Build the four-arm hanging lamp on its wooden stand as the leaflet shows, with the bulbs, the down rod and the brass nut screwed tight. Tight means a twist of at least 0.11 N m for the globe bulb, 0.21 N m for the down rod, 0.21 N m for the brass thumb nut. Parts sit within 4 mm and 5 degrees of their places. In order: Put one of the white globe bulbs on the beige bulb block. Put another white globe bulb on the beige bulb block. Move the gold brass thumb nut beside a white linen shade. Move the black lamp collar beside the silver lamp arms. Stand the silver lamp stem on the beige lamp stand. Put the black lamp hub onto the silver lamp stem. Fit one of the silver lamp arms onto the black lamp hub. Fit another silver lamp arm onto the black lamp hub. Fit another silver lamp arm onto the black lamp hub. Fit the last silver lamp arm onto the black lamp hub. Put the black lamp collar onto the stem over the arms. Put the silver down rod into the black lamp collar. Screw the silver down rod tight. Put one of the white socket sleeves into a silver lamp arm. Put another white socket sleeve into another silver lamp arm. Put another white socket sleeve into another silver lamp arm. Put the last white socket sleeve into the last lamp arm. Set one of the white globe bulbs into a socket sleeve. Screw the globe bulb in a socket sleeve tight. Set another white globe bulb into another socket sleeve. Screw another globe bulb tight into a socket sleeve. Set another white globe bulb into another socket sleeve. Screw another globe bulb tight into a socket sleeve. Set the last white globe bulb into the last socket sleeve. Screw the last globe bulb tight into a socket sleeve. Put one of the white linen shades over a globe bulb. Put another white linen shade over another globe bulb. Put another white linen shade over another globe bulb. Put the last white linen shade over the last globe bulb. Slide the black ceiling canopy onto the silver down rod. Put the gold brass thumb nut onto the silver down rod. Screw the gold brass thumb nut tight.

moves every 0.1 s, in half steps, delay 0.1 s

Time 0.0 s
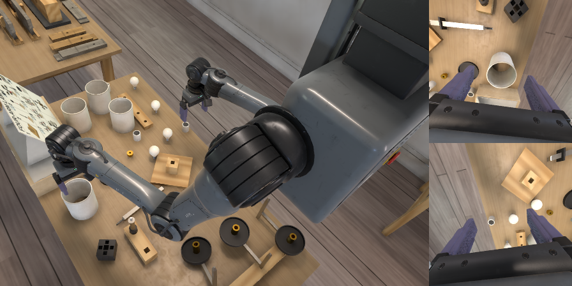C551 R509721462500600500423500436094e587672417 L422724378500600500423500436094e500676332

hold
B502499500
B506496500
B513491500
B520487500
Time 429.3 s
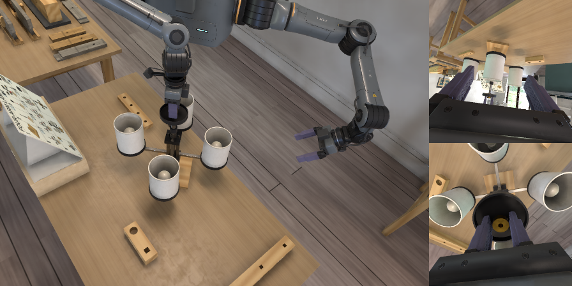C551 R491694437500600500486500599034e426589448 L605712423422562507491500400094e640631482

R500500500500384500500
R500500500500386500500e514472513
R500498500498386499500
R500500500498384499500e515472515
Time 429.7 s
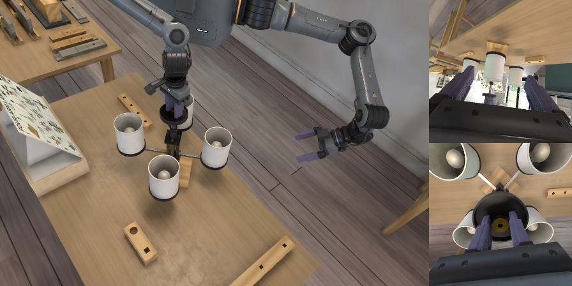C551 R491694437500600500415500552034e429583450 L605712423422562507491500400094e640631482

R500500500500384500500
R500498500500384500500e519474517
R500500500500384500500
R500500500500384500500
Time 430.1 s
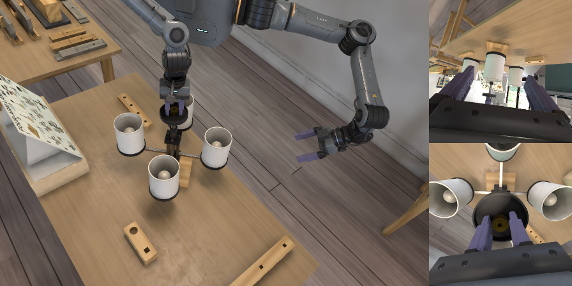C551 R491694437500600500406500467034e433578454 L605712423422562507491500400094e640631483

R500500500500384500500e522474519
R500500500500384500500
R500500500500384500500
R500500500500392500492e522478519
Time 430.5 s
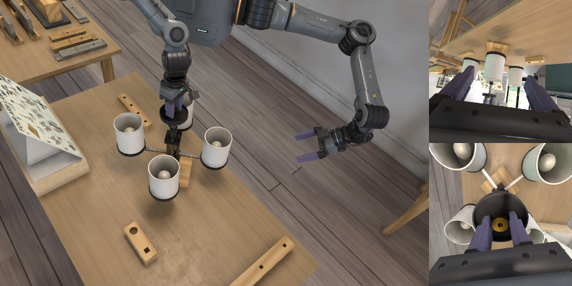C551 R491694437500600500466500406034e438573458 L605712423422562507491500400094e640631483

R498500499500434500500
R500500500500478500492
hold
R500498500500500500492
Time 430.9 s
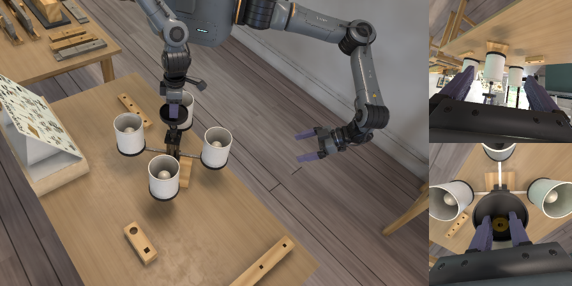C551 R491694437500600500506500400026e440571459 L605712423422562507491500400094e640631483

hold
R500498500500508500500
R500498500500550500500
R500498500500594500492
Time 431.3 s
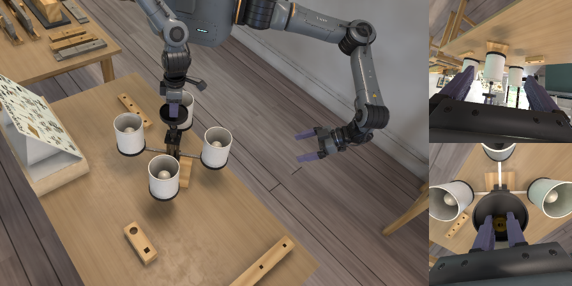C551 R491694437500600500499500400025e439572458 L605712423422562507491500400094e640631483

R500498500500612500500e477520483
R501498498500616500500
R501498498500616500500e480522482
R500498500500616500500
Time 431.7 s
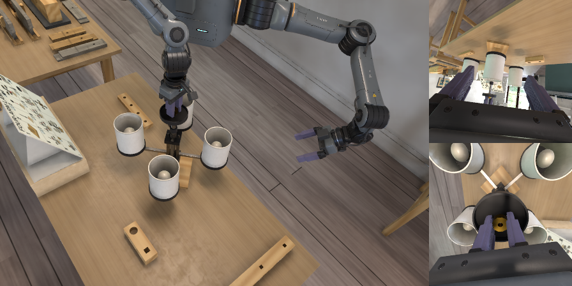C551 R491694437500600500424500435025e434577454 L605712423422562507491500400094e640631483

R500498500500616500500e479522484
R500498500500616500500
R499500497500616500500e482524487
R501500498500616500500
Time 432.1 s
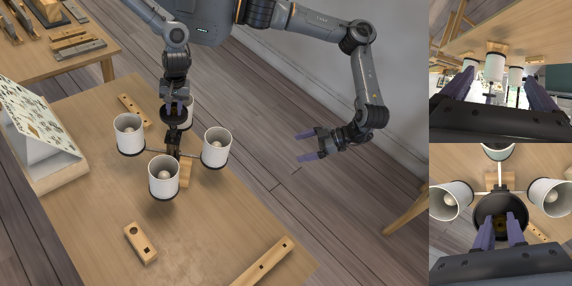C551 R491694437500600500401500517025e429583451 L605712423422562507491500400094e640631482

R500500500500616500500
R498500499500616500500e486524487
R498500499500616500500
R500500500500616500500
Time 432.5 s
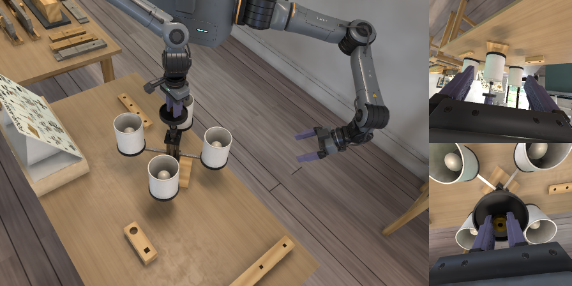C551 R491694437500600500450500587025e426588448 L605712423422562507491500400094e640631482

R500500500500618500500e489524491
R500500500500618500500
R500500500502608501492
R500500500500598500500e492520492
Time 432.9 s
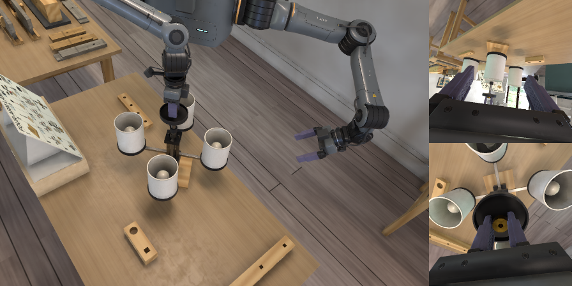C551 R491694437500600500534500594027e423594446 L605712423422562507491500400094e640631482

R500500500500588500500
R500500500500580500500
R500500500500572500500
R500500500500560500492e497508497
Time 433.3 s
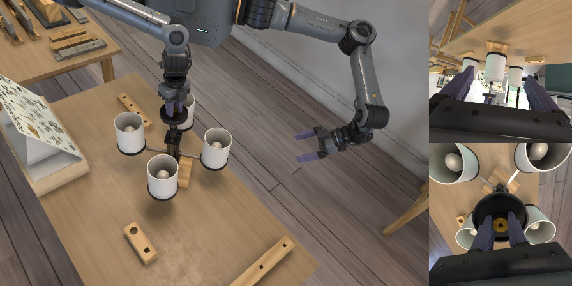C551 R491694437500600500583500555028e422598444 L605712423422562507491500400094e640631482

R498500499500536500500
R499500497500512500500
R498500499500502500492
R500500500
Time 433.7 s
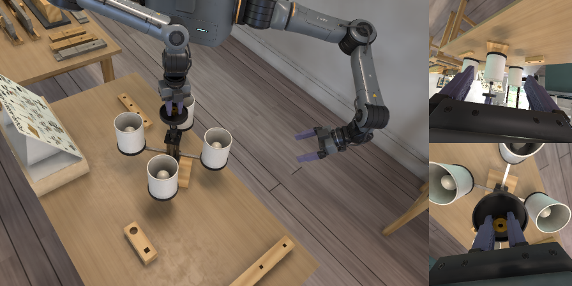C551 R491694437500600500594500535026e422599444 L605712423422562507491500400094e640631482

hold
hold
R500500500500498500500
R500500500500496500500
R500500500500492500500
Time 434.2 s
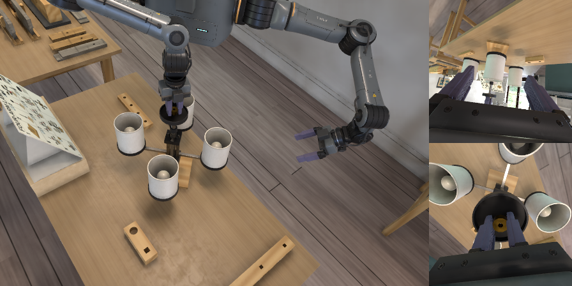C551 R491694437500600500593500536025e422598444 L605712423422562507491500400094e640631482

R498500499500492500500
R498500499500494500500
hold
hold
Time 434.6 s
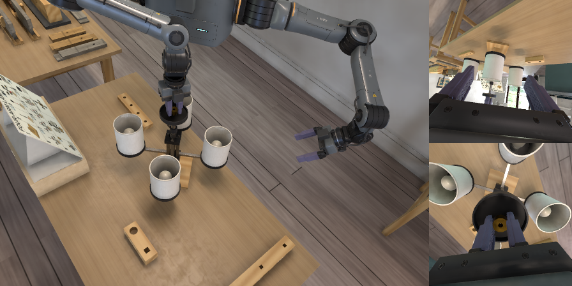C551 R491694437500600500592500539025e422598444 L605712423422562507491500400094e640631482

R500500500500502500500
hold
R500500500500502500500
hold
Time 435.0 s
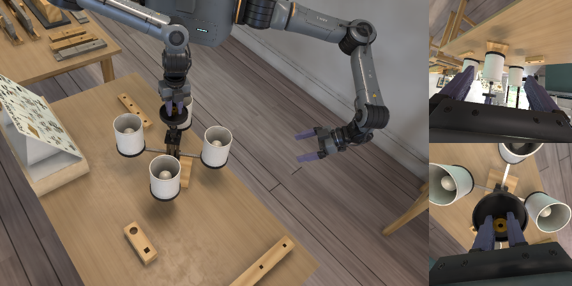C551 R491694437500600500592500538025e422598444 L605712423422562507491500400094e640631482

hold
R500500500500504500500
R500500500500506500500
hold
hold
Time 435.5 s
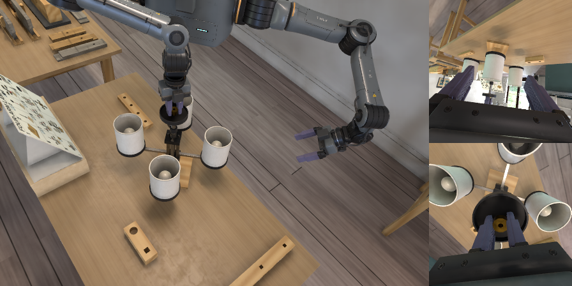C551 R491694437500600500593500536025e422599444 L605712423422562507491500400094e640631482

R498500499500502500517
hold
hold
hold
hold
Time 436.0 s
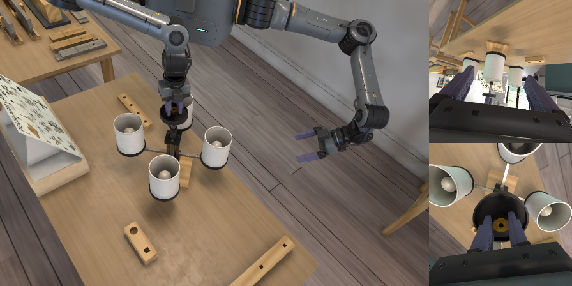C551 R491694437500600500594500535042e422599444 L605712423422562507491500400094e640631482

hold
hold
hold
R498474499500474500500
R489448500500446500540
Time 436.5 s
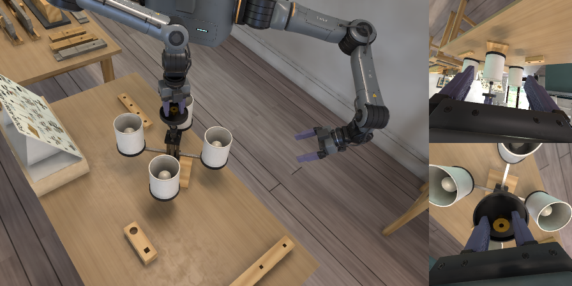C551 R491692437500600500591500542042e421597445 L605712423422562507491500400094e640631482

R459444499500432500540e460452530
R426454498500426500540e434454540
R403458496502420501540e412460550
R392458496502418501532e406466559
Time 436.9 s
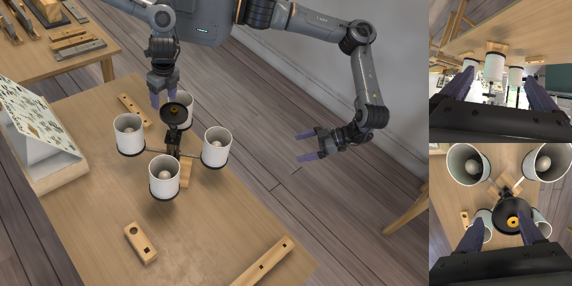C551 R476681437501600500554500584077e408587454 L605712423422562507491500400094e640631482

R390460497500418500500e407472566
R398462498500422500500
R419470499499438502500
R442480498499456502500
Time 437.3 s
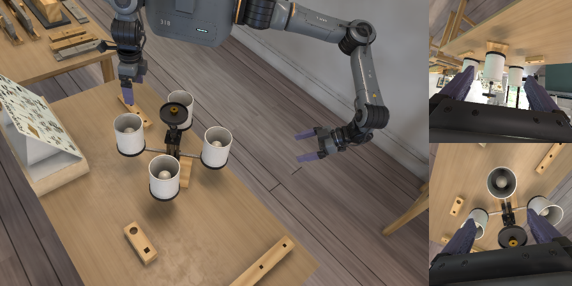C551 R455673437501600500501500600094e389583468 L605712423422562507491500400094e640631482

R470490498500476500500
hold
hold
hold
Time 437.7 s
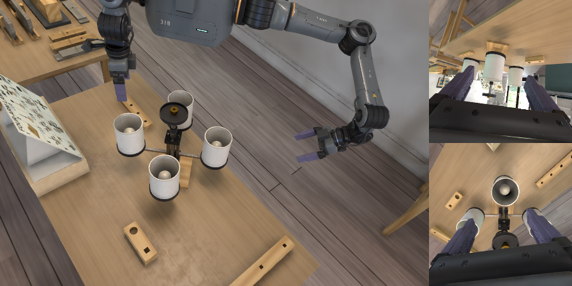C551 R451671436501600500490500600094e387583470 L605712423422562507491500400094e640631482

R500500500
hold
hold
hold
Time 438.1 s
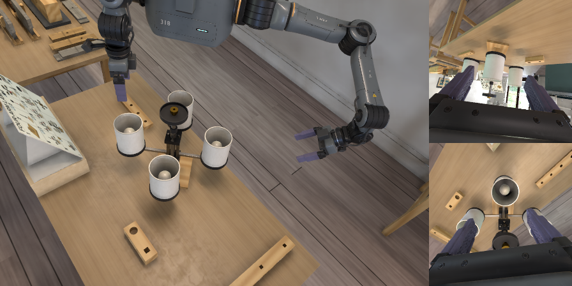C551 R451671436501600500491500600094e387583470 L605712423422562507491500400094e640631482

hold
hold
hold
hold
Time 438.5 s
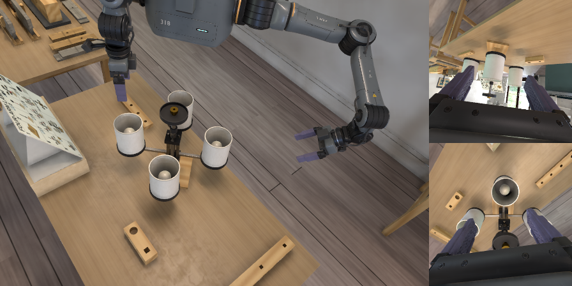C551 R451671436501600500491500600094e387582470 L605712423422562507491500400094e640631482

done
